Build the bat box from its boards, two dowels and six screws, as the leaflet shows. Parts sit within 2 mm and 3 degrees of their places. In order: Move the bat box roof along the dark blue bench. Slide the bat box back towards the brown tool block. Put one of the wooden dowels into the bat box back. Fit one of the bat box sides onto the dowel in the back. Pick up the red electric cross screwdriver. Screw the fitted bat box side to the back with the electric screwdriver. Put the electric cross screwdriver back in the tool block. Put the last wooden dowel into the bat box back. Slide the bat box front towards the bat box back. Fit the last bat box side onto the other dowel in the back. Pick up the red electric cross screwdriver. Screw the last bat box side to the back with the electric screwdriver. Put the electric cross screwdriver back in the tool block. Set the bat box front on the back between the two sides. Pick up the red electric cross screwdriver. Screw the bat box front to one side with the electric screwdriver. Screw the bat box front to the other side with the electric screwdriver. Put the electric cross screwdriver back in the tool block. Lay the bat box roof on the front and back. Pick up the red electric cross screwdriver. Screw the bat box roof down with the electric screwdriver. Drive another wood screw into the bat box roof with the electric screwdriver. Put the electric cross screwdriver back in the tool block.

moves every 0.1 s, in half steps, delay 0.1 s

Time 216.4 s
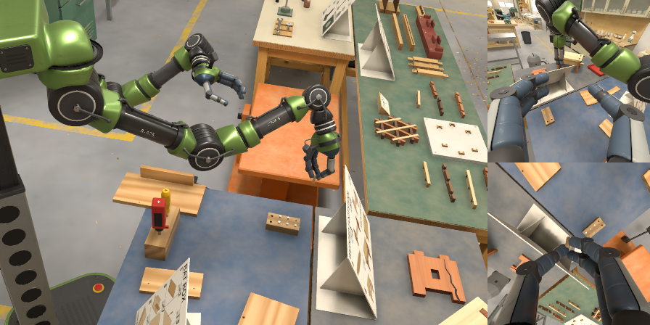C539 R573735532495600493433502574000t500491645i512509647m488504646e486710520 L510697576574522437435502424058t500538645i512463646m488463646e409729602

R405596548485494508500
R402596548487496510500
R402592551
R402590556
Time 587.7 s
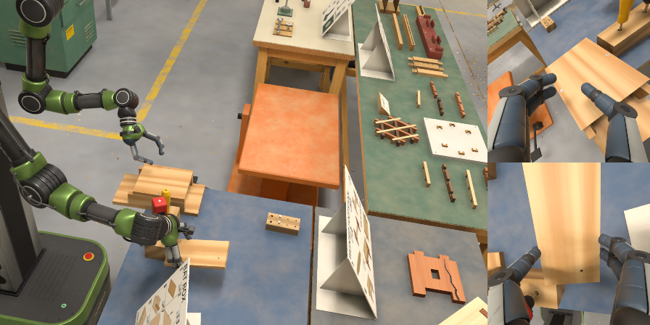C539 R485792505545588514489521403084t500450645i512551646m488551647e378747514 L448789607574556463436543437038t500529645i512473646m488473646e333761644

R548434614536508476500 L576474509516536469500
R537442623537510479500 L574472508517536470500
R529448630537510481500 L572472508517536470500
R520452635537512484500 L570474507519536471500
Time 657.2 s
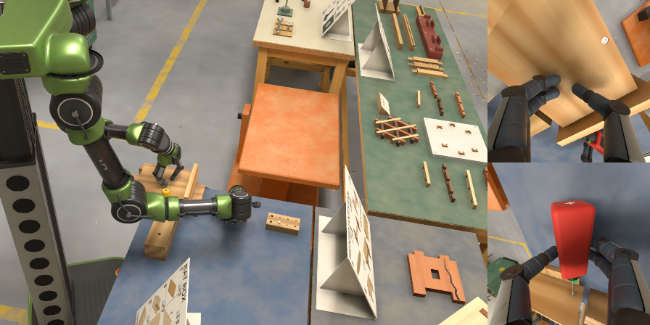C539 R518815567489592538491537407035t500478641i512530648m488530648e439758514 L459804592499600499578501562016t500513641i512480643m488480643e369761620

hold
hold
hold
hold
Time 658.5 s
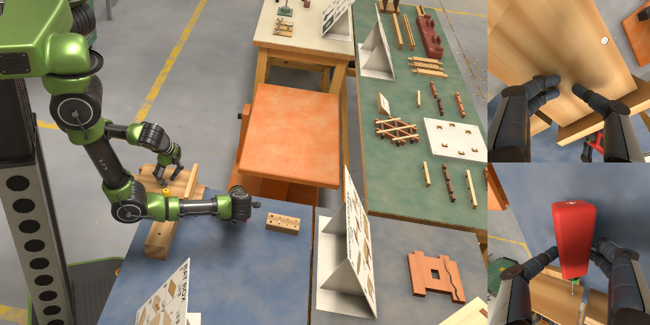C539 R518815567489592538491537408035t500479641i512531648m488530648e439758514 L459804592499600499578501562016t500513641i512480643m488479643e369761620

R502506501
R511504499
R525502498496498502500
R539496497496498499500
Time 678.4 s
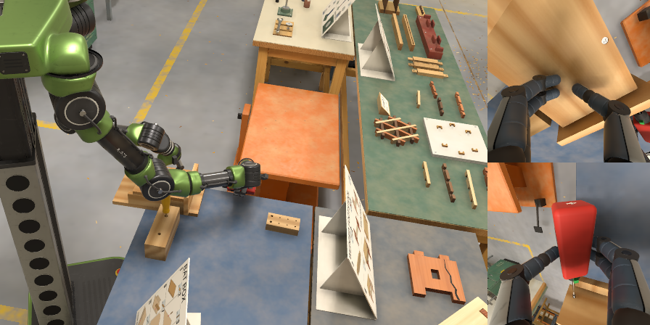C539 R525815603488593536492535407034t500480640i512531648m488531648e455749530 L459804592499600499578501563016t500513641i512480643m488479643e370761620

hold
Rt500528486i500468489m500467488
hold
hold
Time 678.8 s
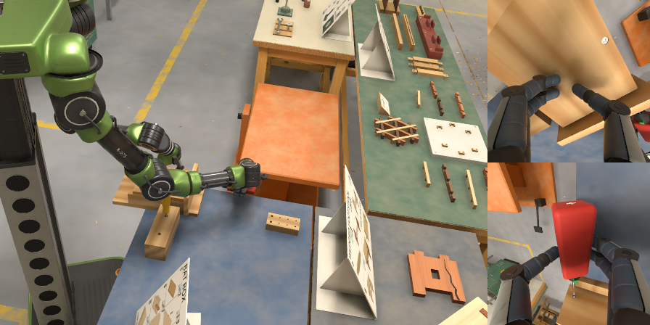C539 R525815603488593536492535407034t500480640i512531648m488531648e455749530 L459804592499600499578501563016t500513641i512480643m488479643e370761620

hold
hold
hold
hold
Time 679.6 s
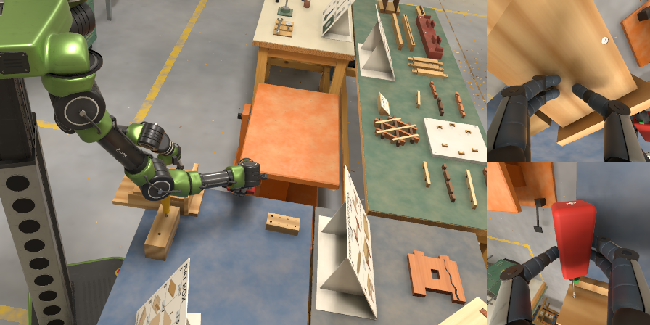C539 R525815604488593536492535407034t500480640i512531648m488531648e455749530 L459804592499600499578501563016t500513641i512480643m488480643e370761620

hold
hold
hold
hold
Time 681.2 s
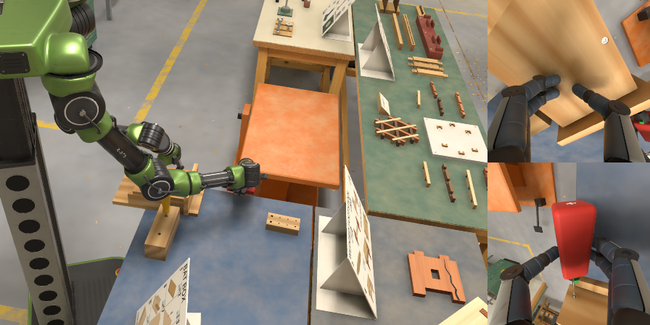C539 R525815604488593536492535407034t500480640i512531648m488531648e455749530 L459804592499600499578501563016t500513641i512480643m488480643e370761620

hold
hold
hold
R489504504
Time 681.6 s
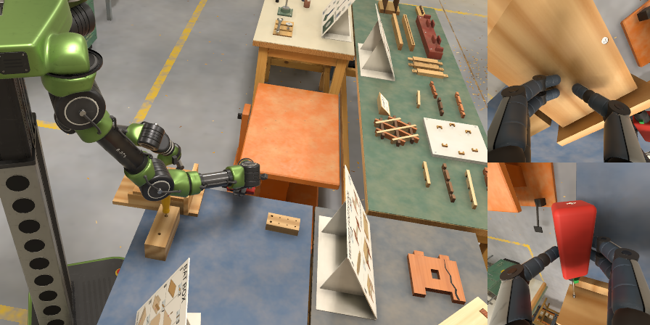C539 R525815604488593536492535407034t500480640i512531648m488531648e455749530 L459804592499600499578501563016t500513641i512480643m488479643e370761620

hold
hold
R487504502t500528487
hold
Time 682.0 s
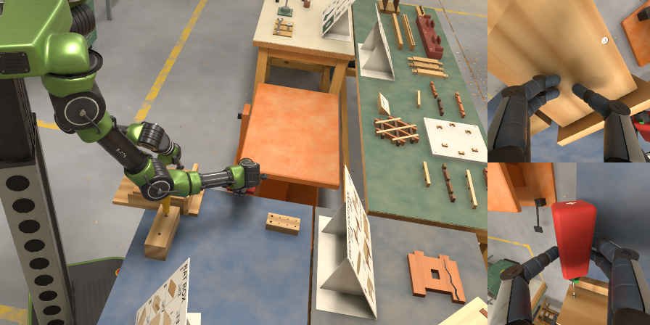C539 R525815604488593536492535407034t500480640i512531648m488531648e455749530 L459804592499600499578501563016t500513641i512480643m488479643e370761620

hold
R486504504
hold
hold
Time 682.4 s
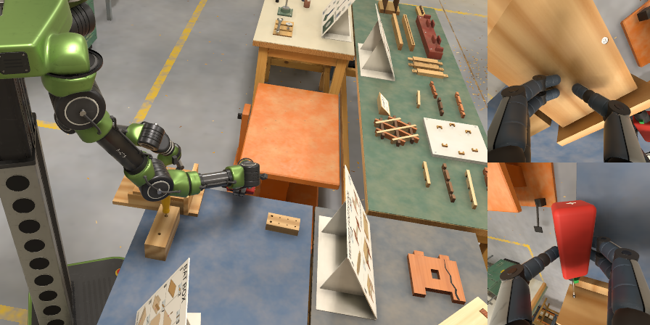C539 R525815604488593536492535407034t500480640i512531648m488531648e455749530 L459804592499600499578501563016t500513641i512480643m488479643e370761620

hold
R486504504
hold
hold
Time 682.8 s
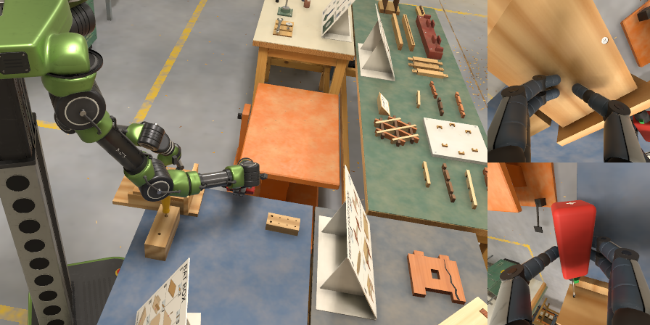C539 R525815604488593536492535407034t500480640i512531648m488531648e455750530 L459804592499600499578501563016t500513641i512480643m488479643e370761620

R485504503
hold
hold
Rt500526490i500468488m500467487
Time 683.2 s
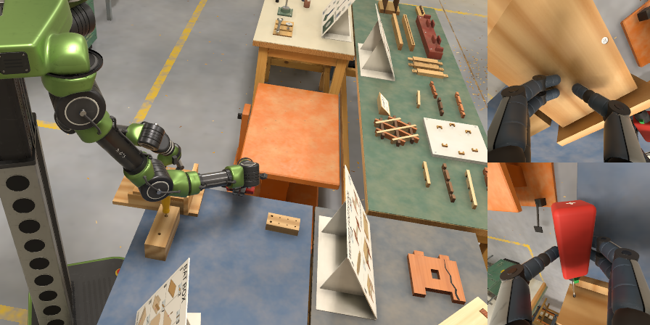C539 R524814604489593536492536407034t500480640i512531648m488531648e454750530 L459804592499600499578501563017t500513641i512480643m488479643e370761620

R483506504
hold
hold
hold
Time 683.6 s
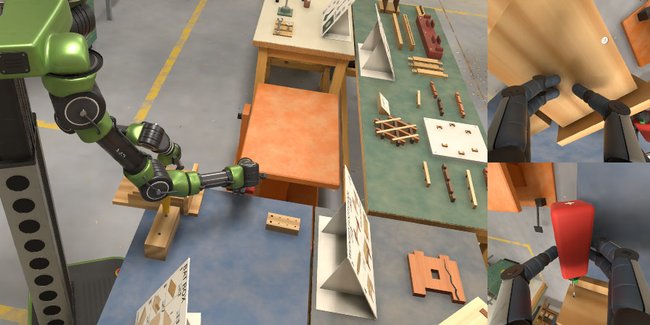C539 R524815604489593536492536407035t500478642i512530648m488530648e454750530 L459804592499600499578501563017t500513641i512480643m488479643e370761620

hold
R483504504
hold
hold
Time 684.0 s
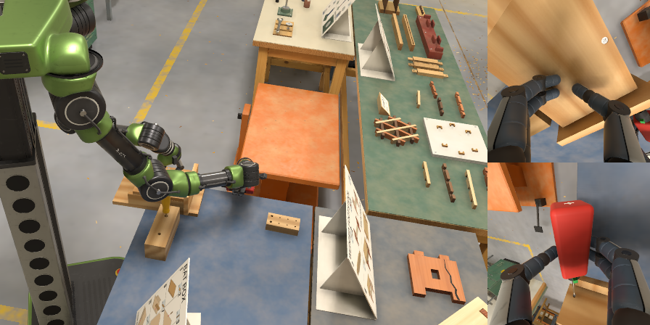C539 R524814604489592536492536407035t500478642i512530648m488530648e454750530 L459804592499600499578501563017t500513641i512480643m488479643e370761620

R483506504
hold
R483506504
R482506503
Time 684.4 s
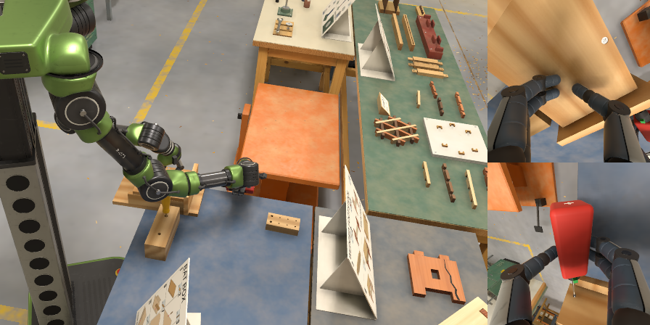C539 R524814604489592536492536407035t500478642i512530648m488530648e454750530 L459804592499600499578501563017t500513641i512480643m488479643e370761620

hold
hold
hold
R483506504
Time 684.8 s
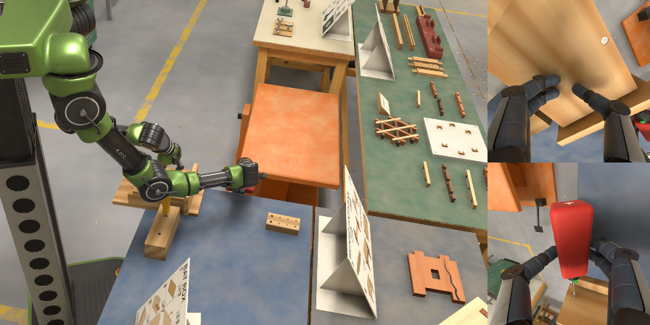C539 R524814604489592536492536407035t500478642i512530648m488530648e454750530 L459804592499600499578501563017t500513641i512480643m488479643e370761620

hold
R483506504
hold
hold
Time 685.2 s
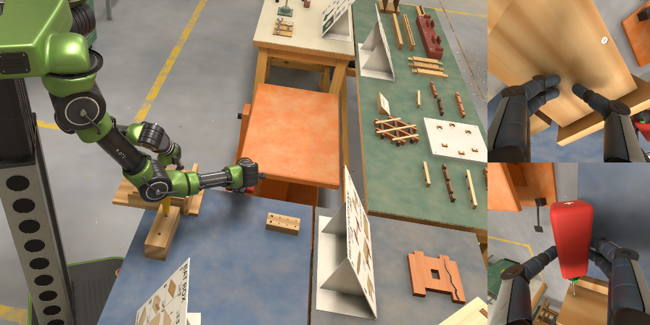C539 R524814604489592536492536407035t500478642i512530648m488530648e454750530 L459804592499600499578501563017t500513641i512480643m488479643e370761620

hold
R483506504
hold
R482506503
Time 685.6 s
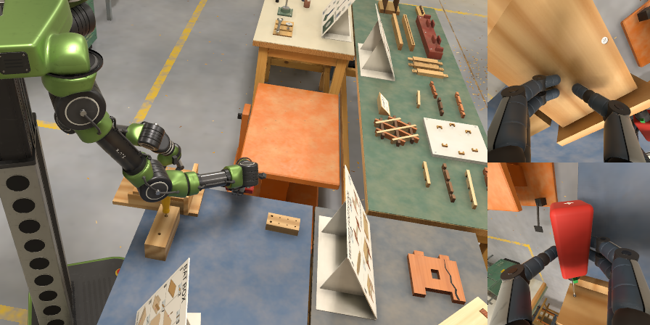C539 R523814604489592536492536407035t500478642i512530648m488530648e454750530 L459804592499600499578501563017t500513641i512480643m488479643e370761620

hold
R482506503
hold
hold
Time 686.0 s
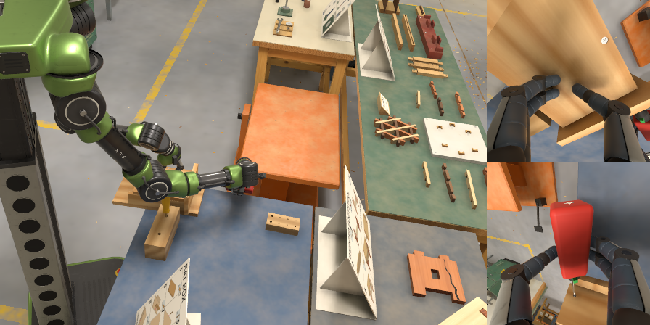C539 R523814604489592536492536407035t500478642i512530648m488530648e453750530 L459804592499600499578501563017t500513641i512480643m488479643e370761620

R480504504
hold
hold
R480506504
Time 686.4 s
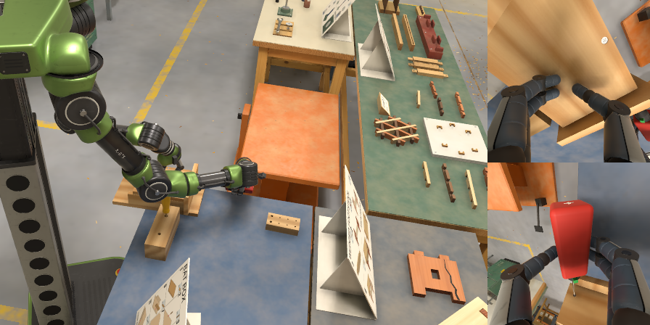C539 R523814604489592537492536407035t500478642i512530648m488530648e453750530 L459804592499600499578501563017t500513641i512480643m488479643e370761620

hold
hold
R480506504
hold
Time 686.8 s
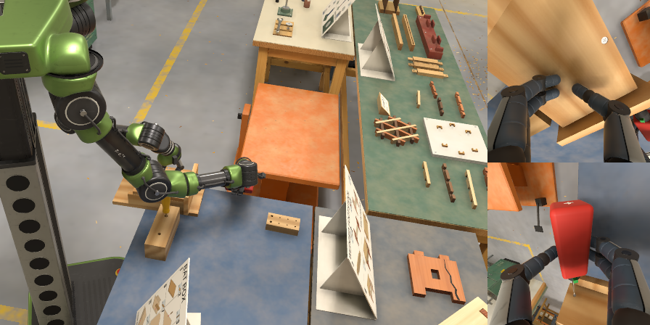C539 R523814604489592537492536407035t500478642i512530648m488530648e453751530 L459804592499600499578501563017t500513641i512480643m488479643e370761620

R480506504
hold
R480506504
hold
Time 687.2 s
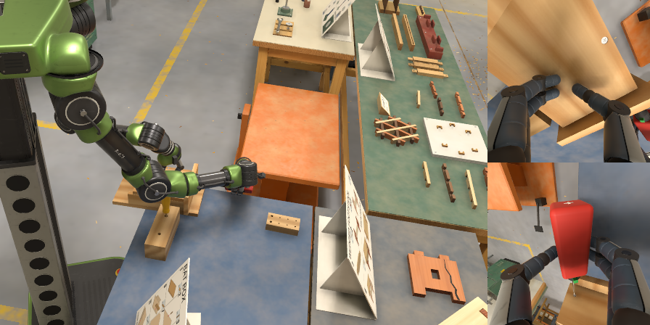C539 R523814604489592537492536407035t500478642i512530648m488530648e453751530 L459804592499600499578501563017t500513641i512480643m488479643e370761620

R480506504
hold
R480506504
hold
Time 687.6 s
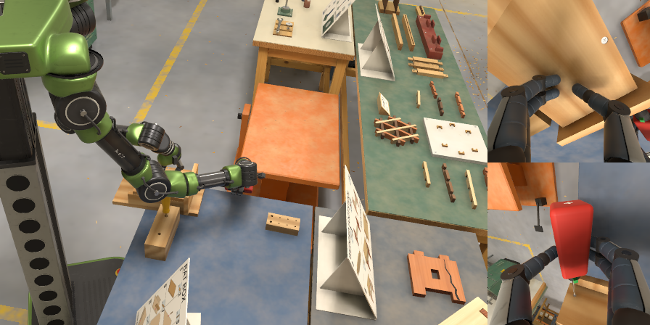C539 R523814604489592537493536407035t500478642i512530648m488530648e453751530 L459804592499600499578501563017t500513641i512480643m488479643e370761620

R478504505
hold
hold
hold
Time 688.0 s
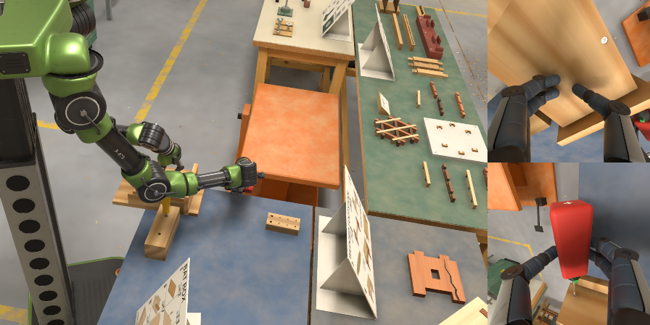C539 R522814604489592537493536407035t500478642i512530648m488530648e452751530 L459804592499600499578501563017t500513641i512480643m488479643e370761620

hold
hold
hold
hold
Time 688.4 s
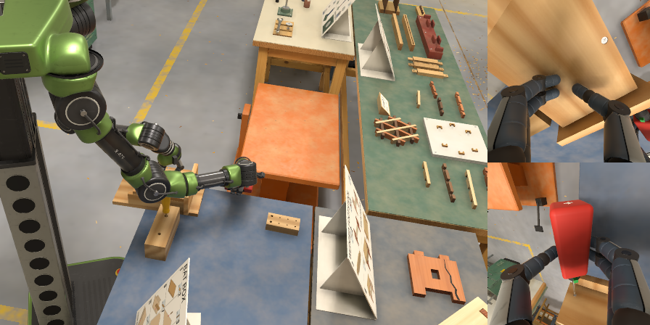C539 R522814604489592537493536407035t500478642i512530648m488530648e452751529 L459804592499600499578501563017t500513641i512480643m488479643e370761620

hold
R482508503
hold
hold
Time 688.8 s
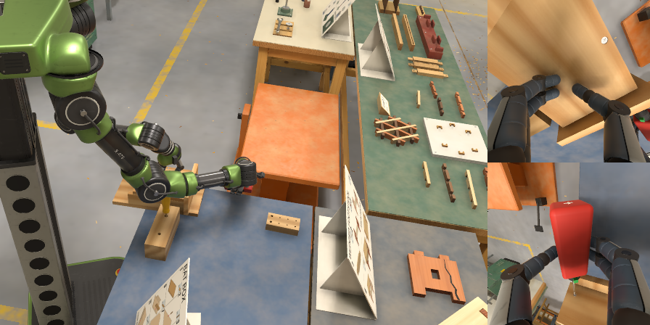C539 R522814604489592537493536407035t500478642i512530648m488530648e452751529 L459804592499600499578501563017t500513641i512480643m488479643e370761620

hold
hold
hold
hold
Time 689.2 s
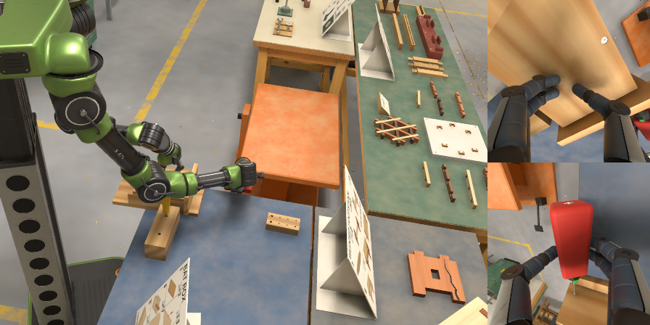C539 R522814604489592537493536407035t500478642i512530648m488530648e452751530 L459804592499600499578501563017t500513641i512480643m488479643e370761620

hold
hold
hold
hold
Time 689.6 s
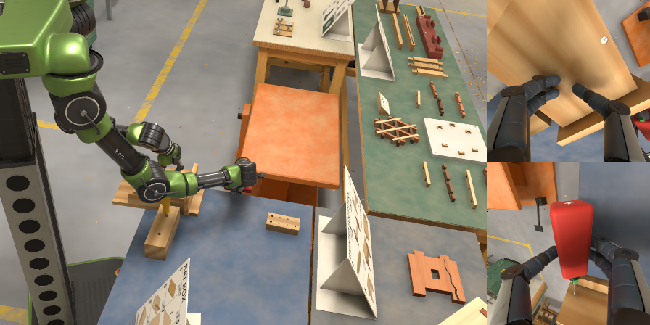C539 R522814604489592537493536407035t500478642i512530648m488530648e452751529 L459804592499600499578501563017t500513641i512480643m488479643e370761620

hold
R482506503
hold
hold
R480506504
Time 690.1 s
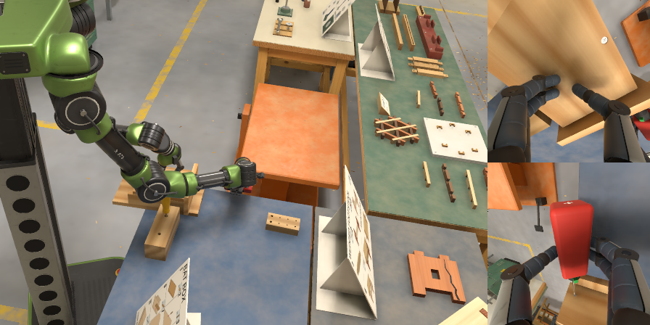C539 R522814604489592537493536407035t500478642i512530648m488530648e452751529 L459804592499600499578501563017t500513641i512480643m488479643e370761620

hold
hold
R482506503
hold
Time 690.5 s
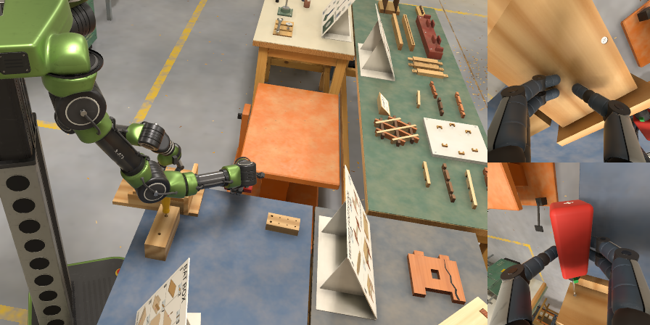C539 R522814605489592537493536407035t500478642i512530648m488530648e452751529 L459804592499600499578501563017t500513641i512480643m488479643e370761620

hold
hold
hold
hold
hold
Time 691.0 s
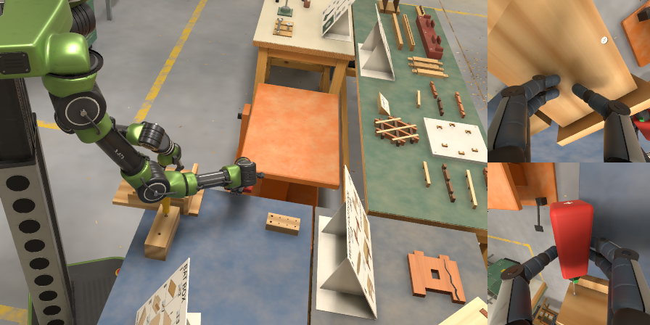C539 R522814605489592537493536407035t500478642i512530648m488530648e452751529 L459804592499600499578501563017t500513641i512480643m488479643e370761620

hold
hold
R485506503 Lt500512505i500495504m500496504
R487506502 Lt500515505i500493504m500494504
R493506502 Lt500517505i500491504m500491504
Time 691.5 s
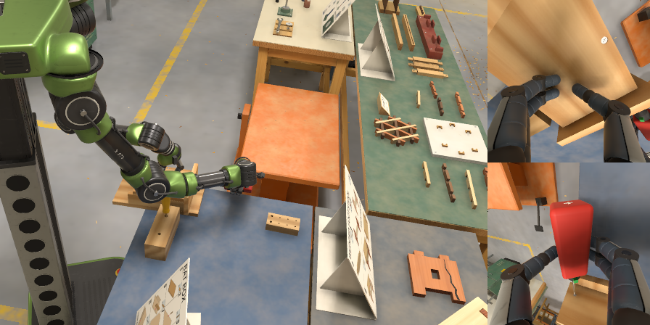C539 R522814605489592537493536407035t500478642i512530648m488530648e452751529 L459804592499600499578501563017t500513641i512479643m488479643e370761620

R499506502 Lt500518505i500490504
R508504499 Lt500521505i500489504m500489504
R520502498 Lt500524505i500487505m500488505
R532502496 L499538502t500526505i500485505m500486505
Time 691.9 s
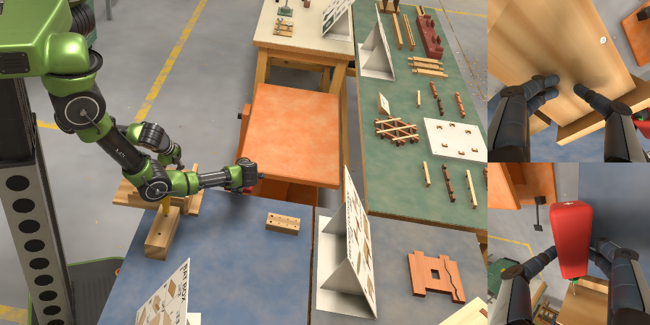C539 R523815604487592536492535407035t500477643i512529647m488529647e454750530 L459804592500600499578500563022t500518642i512478643m488478643e370761620

R544500495t500530486i500471489m500470489 L497532500t500527505i500484505m500484505
R544500495 L496526499499500502500t500527504i500482505m500483505
R535500496 L494516498t500525504i500481505m500482505
R521500497 L493506499t500522503i500480505m500481505
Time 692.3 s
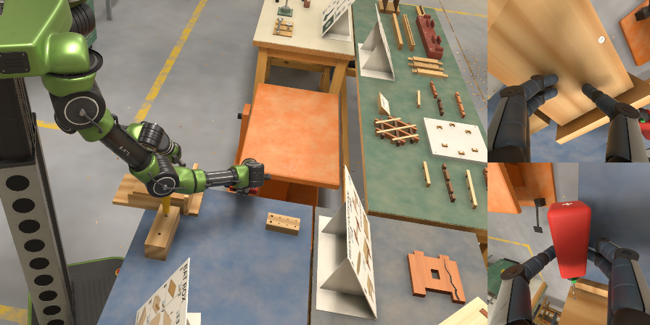C539 R529815604487593535492535407035t500477643i512529647m488529647e460746532 L460803592501600499578500563044t500535645i512474646m488474646e370761620

L491492498499500504500i500482504
L491472498t500495499i500499500m500499500
L491452498t500473495i500515496m500515496
L494434498t500460489i500530491m500529491
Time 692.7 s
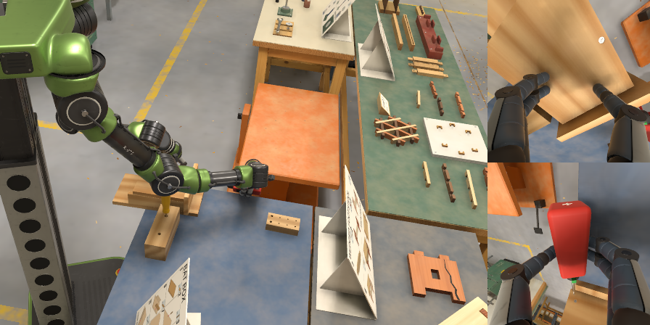C539 R531815604487593535492535407035t500477643i512529647m488529647e461746532 L459800592499600499578502563050t500537645i512470647m488470647e370761619

L496432499t500463486i500529490m500529490
R498498499 L498446499t500509503i500490502m500490502
L500462500
L500480500
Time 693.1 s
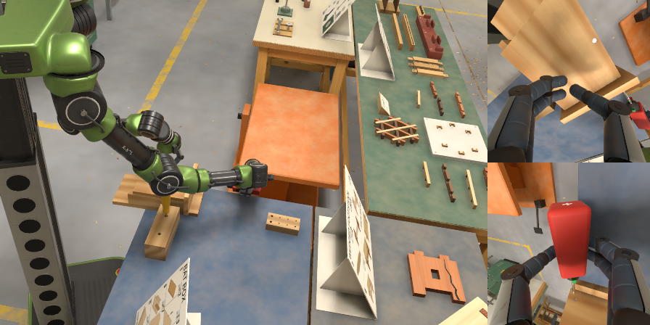C539 R531815604487593535492535407035t500477643i512529647m488529647e461745532 L459790592499600499578501563028t500523643i512478645m488478645e372762618

hold
hold
hold
hold
hold
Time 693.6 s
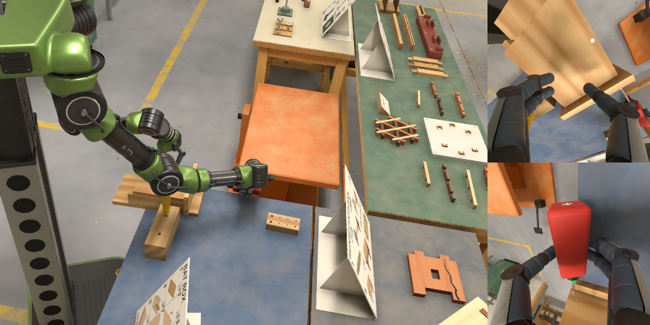C539 R531815604487593535492535407035t500477643i512529647m488529647e461745532 L459789592499600499578502563044t500531645i512470646m488470646e373762618

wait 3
R496494499
R493494499
hold
Rt500531485i500472491m500471490
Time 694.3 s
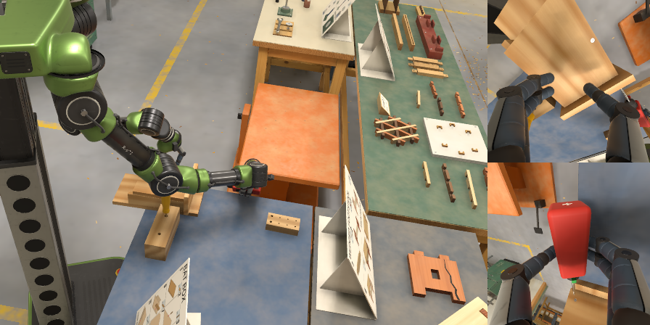C539 R530815604487593535492534407035t500477643i512529647m488529647e461746532 L459789592499600499578502563044t500531645i512470646m488470646e373762618

R498496499
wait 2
R504492495500500497500
R512486489500502494500
R527472481500504487500
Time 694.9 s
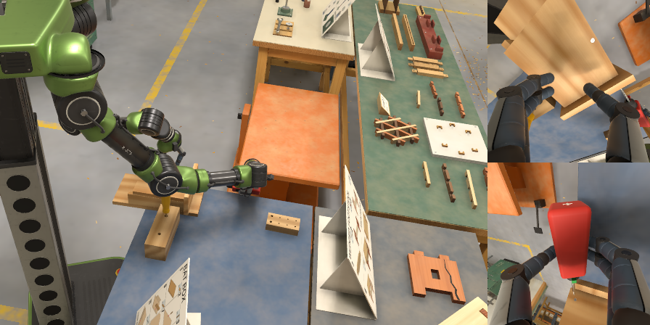C539 R531815603487593535492535406035t500477643i512529647m488529647e460746532 L459789592499600499578502563044t500531645i512470646m488470646e373762618

R541462470501506480500
R559446461503506471500
R570438452503508466500
R581432445502506460500
